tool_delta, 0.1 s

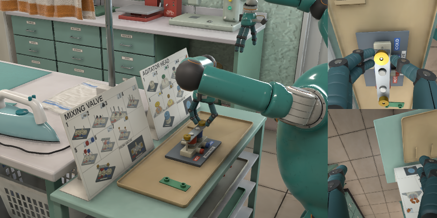R 371 475 1801, 0 100 0, -61 0 -80, 126, tips 0 -75 146, 12 74 147, -12 74 147. L 153 693 1470, -2 100 2, 83 3 -56, 27, tips 0 23 145, 12 -21 146, -12 -22 146. Base. Camera 798, 0 40 92, 100 0 0

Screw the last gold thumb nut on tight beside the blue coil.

R500500499 L501500499500499442502t500501500i500498500m500498500
